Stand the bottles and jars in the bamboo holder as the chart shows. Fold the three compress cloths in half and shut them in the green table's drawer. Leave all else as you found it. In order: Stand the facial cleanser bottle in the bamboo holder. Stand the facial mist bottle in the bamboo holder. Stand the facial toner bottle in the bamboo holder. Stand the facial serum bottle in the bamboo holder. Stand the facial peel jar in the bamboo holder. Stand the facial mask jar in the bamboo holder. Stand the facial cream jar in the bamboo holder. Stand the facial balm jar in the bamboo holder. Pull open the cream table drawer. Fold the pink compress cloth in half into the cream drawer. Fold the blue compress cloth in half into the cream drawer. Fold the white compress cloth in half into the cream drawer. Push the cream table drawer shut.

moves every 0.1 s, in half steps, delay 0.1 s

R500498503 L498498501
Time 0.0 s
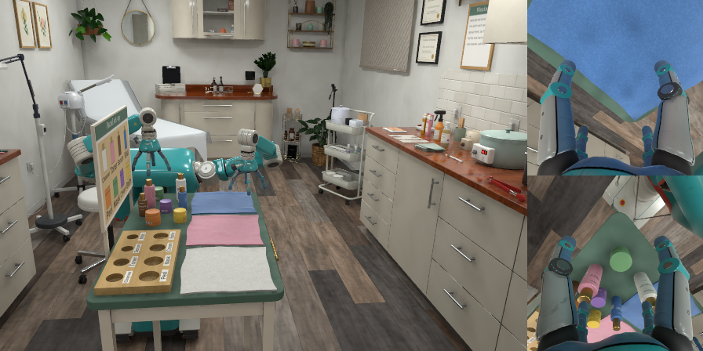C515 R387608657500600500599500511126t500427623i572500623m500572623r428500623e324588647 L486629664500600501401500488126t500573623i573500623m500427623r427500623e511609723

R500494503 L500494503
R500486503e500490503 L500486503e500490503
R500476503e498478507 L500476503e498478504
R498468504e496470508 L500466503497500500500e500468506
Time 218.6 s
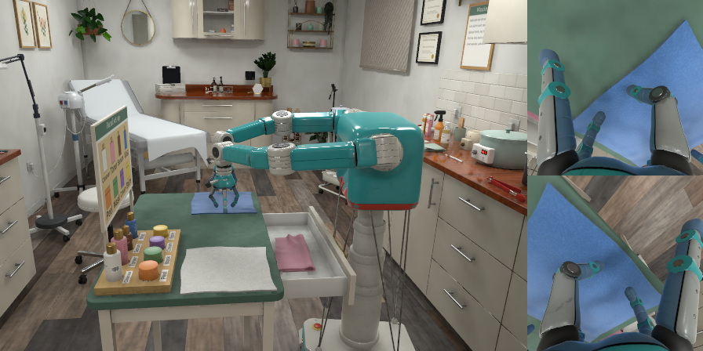C515 R458635679501600500599499512046t500470623i596500609m500530623r405500610e523568708 L465636626501600500401501488046t500530623i589500614m500470623r404500608e519574578

R491506505 L495506504
R498500501 L500500500
hold
hold
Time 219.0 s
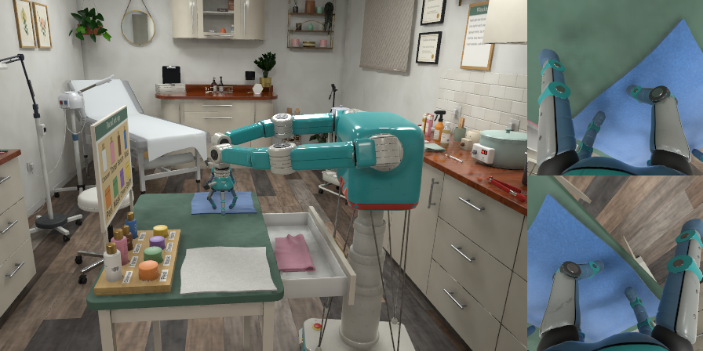C515 R457636680500600500599500512046t500470623i596500609m500529623r405500610e523569706 L464637626500600500401500488046t500530623i589500614m500470623r404500608e520574580

hold
R502498499 L503498500
R502500499 L503502500
R503504500 L502504499
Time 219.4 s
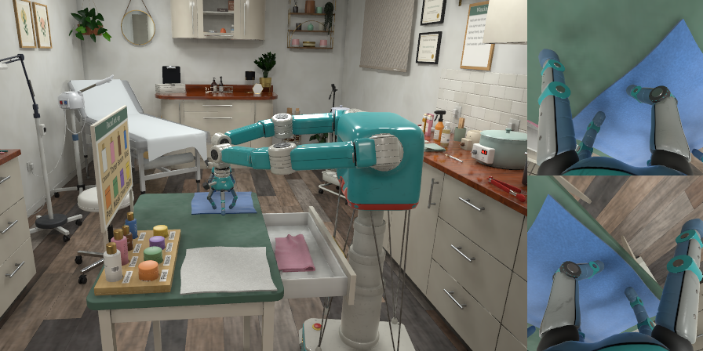C515 R457637679500600500599500512046t500470623i596500609m500529623r405500610e523570706 L464637626500600500401500488046t500530623i589500614m500470623r404500608e520575580

R501506502 L502504499
R501504502 L501504502
R502504499 L501506502
R503504497 L503506500
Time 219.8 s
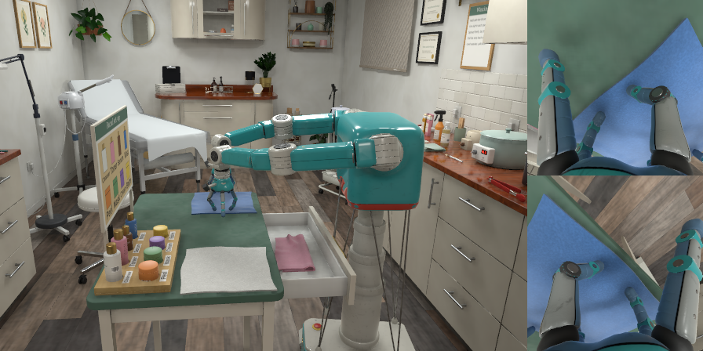C515 R457638680500600500599500512046t500470623i596500609m500529623r405500610e523570706 L464639626500600500401500488046t500530623i589500614m500470623r404500608e520575581

R502506499 L502504499
R502506499 L502504499
R502506499 L502504499
L502504499
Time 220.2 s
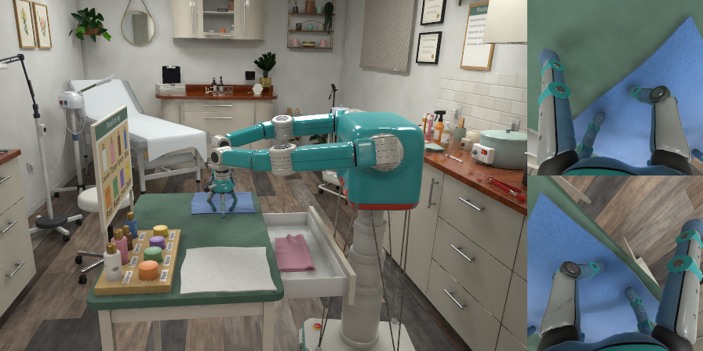C515 R457639680500600500599500512046t500470623i596500609m500530623r405500610e523571705 L464639626500600500401500488046t500530623i589500614m500470623r404500608e520576582

hold
Rm500500501 L502504499
Rt500500501
Lt500499500
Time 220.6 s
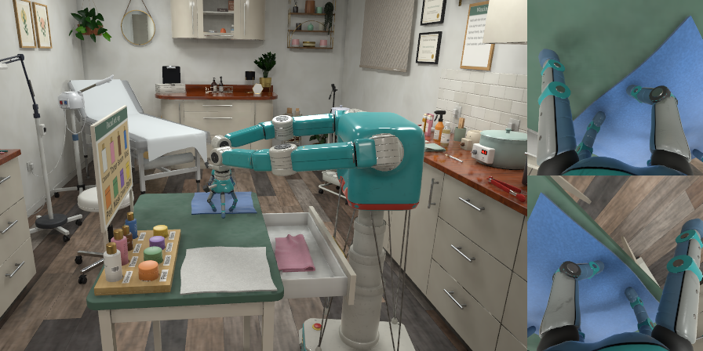C515 R457639680500600500599500512046t500470623i596500609m500530623r405500610e523571705 L464640626500600500401500488046t500530623i589500614m500470623r404500608e520576582

hold
hold
Rt500505500m500495500r499500499 Lt500495500i507500494m500505500
Rt500506500
hold
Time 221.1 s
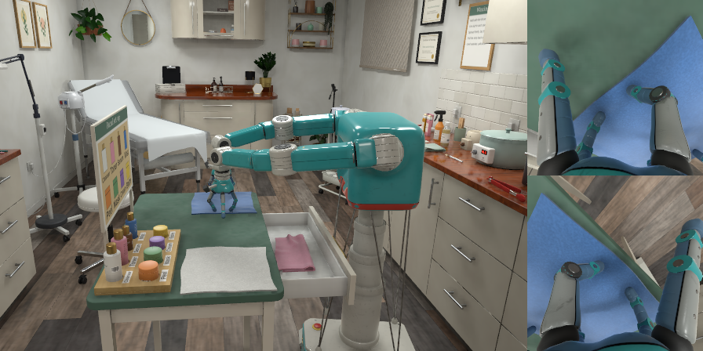C515 R457639680500600500599500512045t500471624i596500609m500530623r405500610e523571705 L464639626500600500401500488046t500529623i591500613m500471623r404500608e520576582

R504504499t500506498m500493498 Lt500500499m500506500
Rt500516493i498500502m500478491r501500500 Lt500494498m500508498
Rt500524488i495500504m500467483r503500503 Lt500484494i499500500m500522491r504500503
R500504500t500523487i493500506m500468481r505500504 Lt500475489i497500502m500533482r505500504
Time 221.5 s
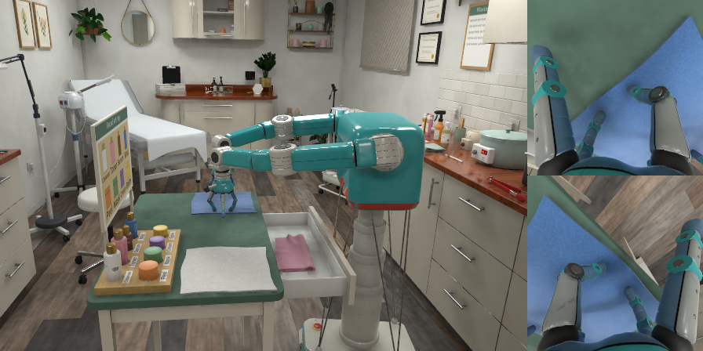C515 R457639680500600500599500512035t500476623i596500609m500525622r406500610e523571705 L464639626500600500401500488045t500529623i594500610m500471624r404500608e520576581

R500500500t500515492m500479488r505500504 L502502499t500476488i495500504m500533481r505500504
Rt500510496i495500504m500487494r505500504 Lt500483491i495500503m500521487r505500504
R503498500i495500504r505500503 L503496500t500489495i497500502m500512494r505500504
R501502502t500513493i495500503m500485491 L502500499i498500501r505500504
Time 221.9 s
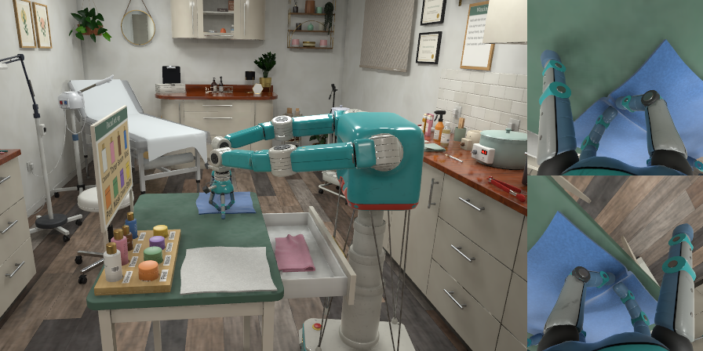C515 R457640680500600500599500512001t500491617i590500614m500505614r411500615e523572705 L464640626500600500401500488002t500510616i587500616m500495613r409500613e520576581

R503506500t500517491m500482489 L502502499t500488493m500514492r506500504
Rt500518491i498500501m500481489r505500503 L502504499t500484492i501500499m500517491r506500504
Rt500518490i496500502m500481488r506500503 L502504499t500483491m500517490
R503506500t500519489i495500503m500479486r506500503 L502504499t500482490m500518489r506500503
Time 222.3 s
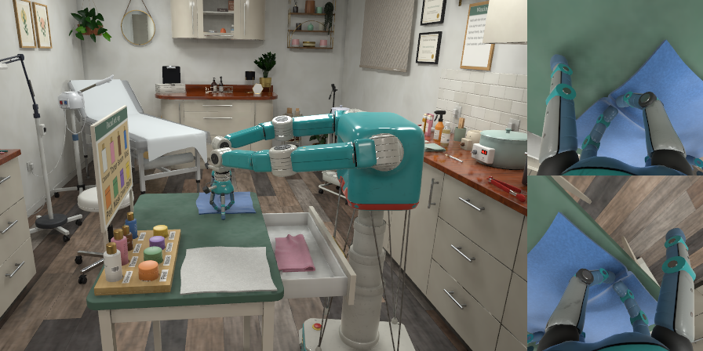C515 R457640679499600500599501512000t500491620i584500617m500505616r415500617e523572705 L464641626500600500401500488001t500511619i582500620m500496615r414500616e520576582

Rt500520487i495500503m500478484r505500503 Lt500481489m500520487r505500503
Ri495500502r506500503 Lr505500503
R503508500i497500501m500477483 L502506499t500480488m500521486r506500503
R503506500i498500501r504500502 L502506499m500522484r504500502
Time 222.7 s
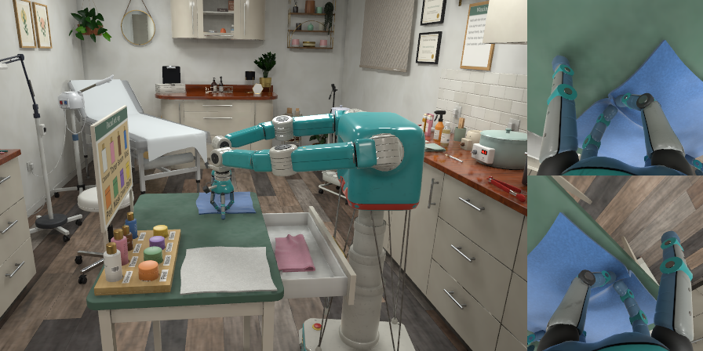C515 R457639679499600500599501512000t500493621i578500621m500506618r421500620e523572705 L464640626500600500401500488001t500510621i580500620m500495617r418500619e520576582

Ri497500501r503500501 L502506499
Rr503500501 L502506499t500481486r504500502
R503506500i498500501 L502506499
L502504499
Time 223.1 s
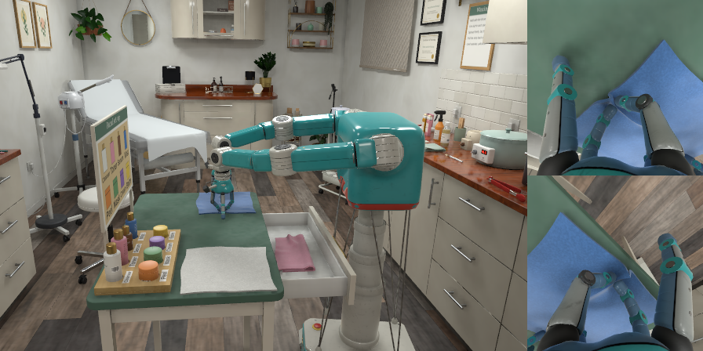C515 R457639679499600500599501512000t500493621i576500622m500506619r423500621e523572705 L464640626500600500401500488001t500509621i580500620m500495618r420500620e520576582

R503504500
hold
hold
hold
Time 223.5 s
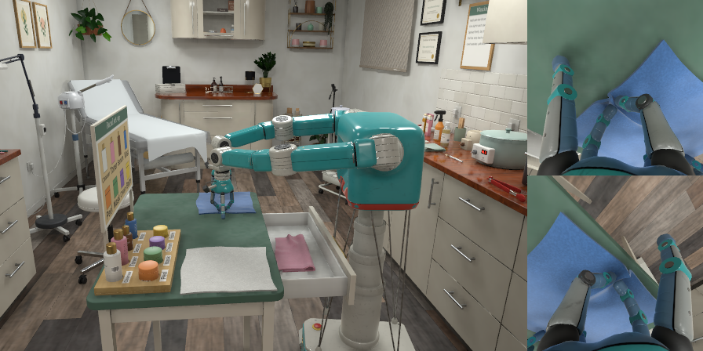C515 R457639679500600500599500512000t500493621i576500622m500506619r424500621e523571705 L463640626500600500401500488001t500509621i580500620m500494618r421500621e520576582

hold
R503506500
hold
hold
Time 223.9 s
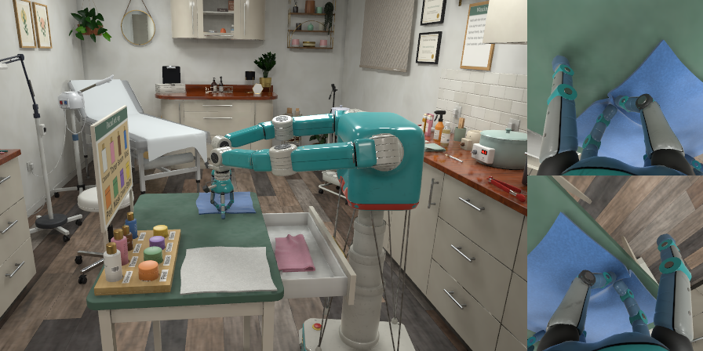C515 R457639679499600500599501512000t500493621i576500622m500506619r424500621e523571705 L463640626500600500401500488001t500509621i580500620m500494618r421500621e520576582

L502504499
hold
hold
R503502500 L502500499
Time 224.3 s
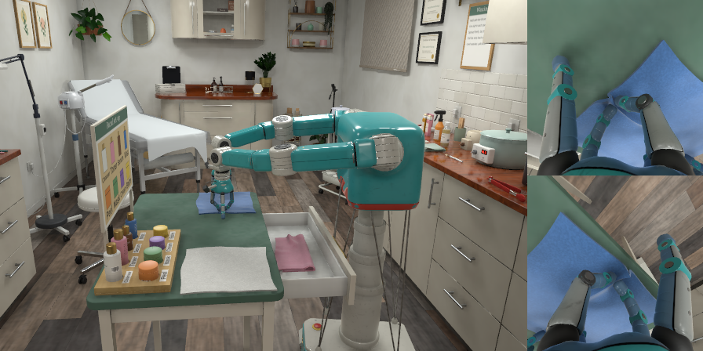C515 R457639679499600500599501512000t500493621i576500622m500506619r424500621e523571705 L463640626500600500401500488001t500509621i580500620m500494618r421500621e520576582

R503496500 L502496499
R503490500 L502488499
R503484500 L504482499
R503474500 L504474499r502500501
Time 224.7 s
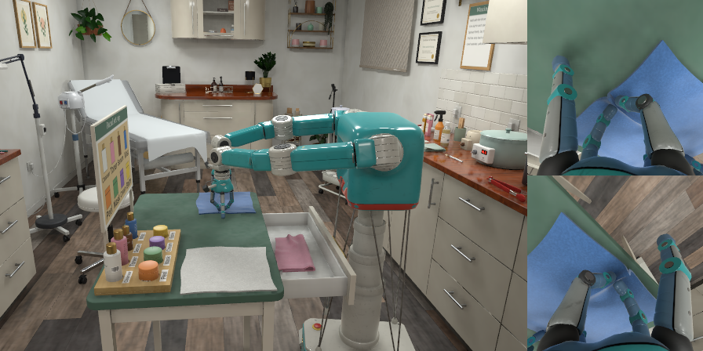C515 R457638679500600500599500512000t500492621i576500622m500506619r424500621e523571705 L463639626500600500401500488001t500509621i580500620m500495618r422500621e520575581

R503468500 L503470500
R501464502 L501464502
R501462502 L501460502r501500500
R503458500 L502456499
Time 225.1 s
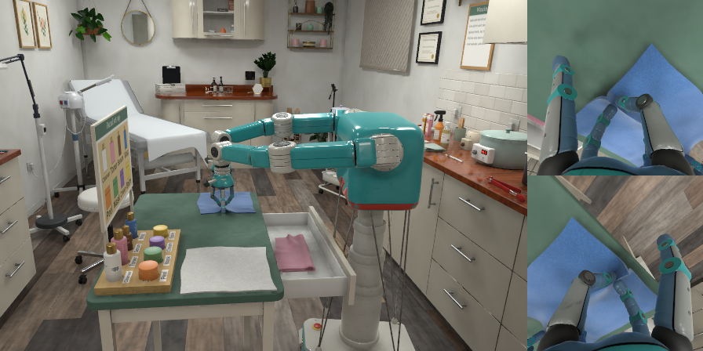C515 R457633680500600500599500512000t500492621i576500622m500506619r425500622e523568707 L464633626500600500401500488001t500509621i580500620m500495618r424500622e519573580

R503456500 L503456497
R500454500 L503454500
R500452500 L503452500
R503450500 L503450500
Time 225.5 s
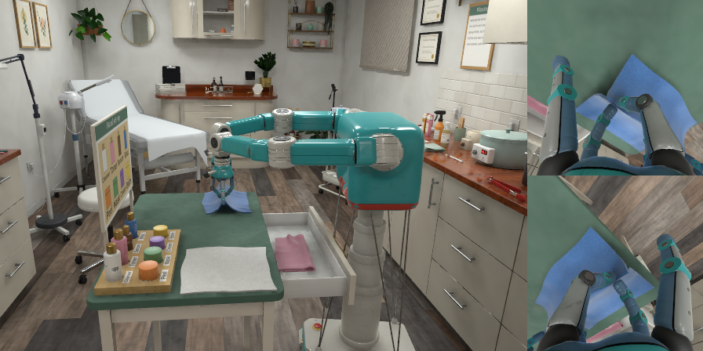C515 R457624680500600500599500512000t500492621i576500622m500506619r425500622e523563708 L464624626500600500401500488001t500509621i580500620m500495618r425500622e518568578

R503450500 L503450500
R501454502 L503456500
R501460502 L500460500
R502468499 L502468499
